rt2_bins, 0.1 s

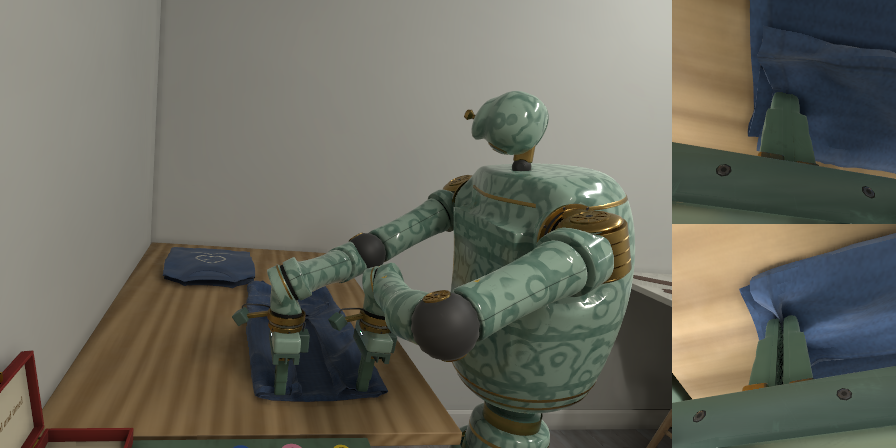R 540 63 816, -1 0 -100, 0 -100 0, 2. L 375 51 817, 8 0 -100, -1 -100 0, 0. Base. Camera 658 964 1319, -20 -96 -19, -98 18 11

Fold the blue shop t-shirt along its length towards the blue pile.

0 128 128 128 128 128 128 253 128 128 128 128 128 128 254 128 128 128
